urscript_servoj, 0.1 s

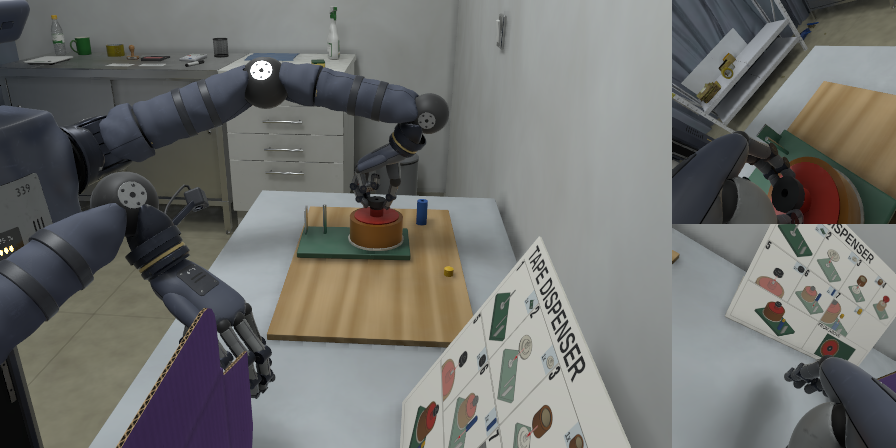R joints 78 27 -65 110 -131 102 -110, 539 -61 118, 0 0 -100, 100 0 0, 96, tips 15 -12 123, 21 106 124, 4 106 125, -13 107 122, -28 104 102. L joints -63 141 26 43 129 -114 164, 505 522 115, 0 0 -100, 100 -3 0, 27, tips 15 -27 124, 24 -69 125, 6 -68 125, -9 -40 58, -21 -40 53. Torso joints 554. Base. Camera 918 -534 556, -40 83 -40, 90 43 -1
servoj([1.3641, 0.4674, -1.1397, 1.9279, -2.2850, 1.7765, -1.9273]) # right
rq_move(0) # right
set_thumb([0.015, -0.012, 0.123]) # right
set_index([0.021, 0.106, 0.124]) # right
set_middle([0.004, 0.106, 0.125]) # right
set_ring([-0.013, 0.107, 0.122]) # right
set_little([-0.028, 0.104, 0.102]) # right
servoj([-1.0991, 2.4688, 0.4618, 0.7548, 2.2507, -1.9962, 2.8702]) # left
rq_move(184) # left
set_thumb([0.015, -0.027, 0.124]) # left
set_index([0.024, -0.069, 0.125]) # left
set_middle([0.006, -0.068, 0.125]) # left
set_ring([-0.009, -0.040, 0.058]) # left
set_little([-0.021, -0.040, 0.053]) # left
set_torso([0.554])
set_base([0.000, 0.000, 0.0000])

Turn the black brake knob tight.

servoj([-1.0334, 2.4571, 0.4445, 0.8921, 2.1436, -1.9231, 2.7369]) # left
rq_move(224) # left
set_thumb([0.017, -0.045, 0.119]) # left
set_index([0.023, -0.059, 0.122]) # left
set_middle([0.006, -0.059, 0.122]) # left
set_ring([-0.010, -0.041, 0.057]) # left
set_little([-0.021, -0.040, 0.052]) # left
set_base([0.000, 0.000, 0.0006])
